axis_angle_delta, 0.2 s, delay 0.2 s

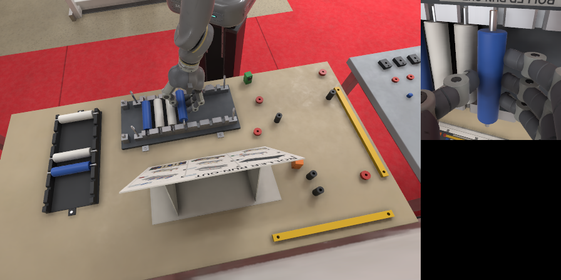R 400 83 934, 15 -20 -97, -58 78 -25, 24, tips 0 -25 176, 30 22 178, 0 22 178, -30 22 178. Base. Camera 778 403 1594, -38 -22 -90, -44 90 -3

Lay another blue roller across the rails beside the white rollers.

position: -0.1 0.1 -0.7; rotation: 0.97 0.07 0.23 0.6; gripper: 0.9; thumb: 0.0 2.0 -0.8; index: 0.0 -1.1 -0.4; middle: 0.0 -1.1 -0.4; ring: 0.0 -0.9 -0.3
base: 0.0 0.0 0.0
